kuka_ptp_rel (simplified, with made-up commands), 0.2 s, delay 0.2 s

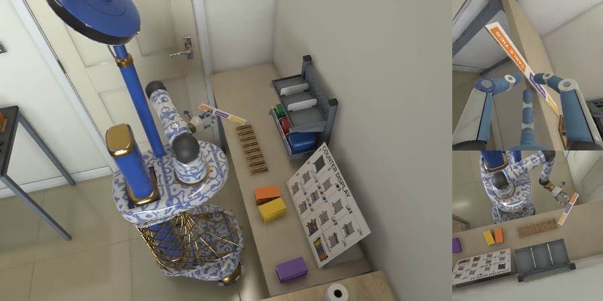R joints -100 76 -7 114 61 -77 73, 252 455 808, 81 55 -20, 57 -66 48, 26, tips 0 -21 147, 18 10 146, -18 11 146. Torso joints 577. Base. Camera 43 -899 2217, 12 60 -79, 95 -29 -8

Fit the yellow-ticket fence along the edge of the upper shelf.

PTP_REL {A1 0.85, A2 0.08, A3 -0.76, A4 -0.91, A5 -1.23, A6 1.01, A7 -0.46}
GRIP(25.5)
